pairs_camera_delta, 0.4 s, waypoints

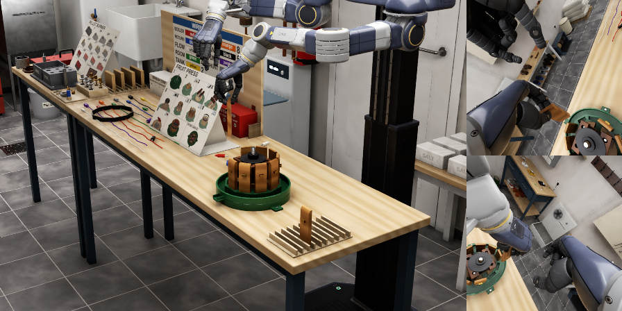R -70 -294 2217, 1 93 37, -45 34 -83, 28, tips 15 17 125, 15 77 125, 6 44 74, -10 40 66, -21 39 60. L -13 -176 2195, 0 96 29, 100 1 -3, 7, tips 15 -36 124, 23 -58 125, 7 -58 125, -10 -42 56, -22 -42 51. Base. Camera 979, -1 -93 -37

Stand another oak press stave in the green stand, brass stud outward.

R: position x=+0 y=+0 z=-1 grip=-1 thumb thumb_x=+0 thumb_y=+0 thumb_z=+0 index index_x=+0 index_y=+0 index_z=+0 middle middle_x=+0 middle_y=+0 middle_z=+0 ring ring_x=+0 ring_y=+0 ring_z=+0 little little_x=+0 little_y=+0 little_z=+0 | L: position x=-2 y=+124 z=+56 rotation rx=-0.1 ry=+0.9 rz=+0.9 grip=-7 thumb thumb_x=+2 thumb_y=-20 thumb_z=-8 index index_x=-2 index_y=+10 index_z=-3 middle middle_x=-1 middle_y=+10 middle_z=-5 ring ring_x=+0 ring_y=+0 ring_z=+0 little little_x=+0 little_y=+0 little_z=+0 | base forward=+0 left=+0 turn_left=+0.0
